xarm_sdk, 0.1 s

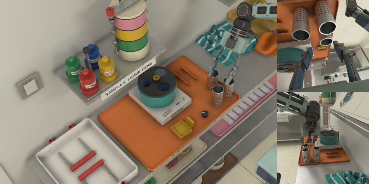R 474 -88 148, -12 62 -77, -98 -19 1, 66. Base. Camera -203 831 1474, 50 -37 -78, -66 -75 -7
arm.set_servo_cartesian([473.9, -87.8, 147.8, 179.6, 39.2, -79.5])
arm.set_gripper_position(405)
base.move(0.0, 0.0, 0.0)

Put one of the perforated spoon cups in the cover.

arm.set_servo_cartesian([464.4, -94.1, 141.1, 180.0, 40.5, -76.1])
base.move(-0.1, 0.1, 0.0)
